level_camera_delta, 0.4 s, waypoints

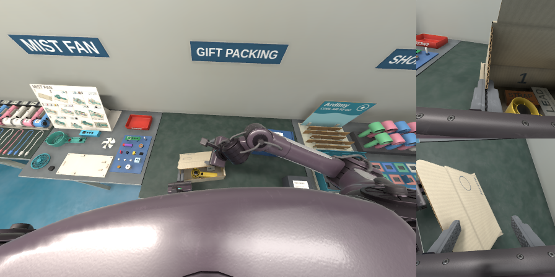R 10 570 254, -37 86 36, 25 -29 92, 84. L -144 735 214, -9 26 96, 100 1 10, 2. Base. Head -6 60. Camera 1639, 0 87 49, 100 0 0

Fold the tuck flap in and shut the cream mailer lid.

R486550476487471488500 L501499499501500500499 B500500500 E500500
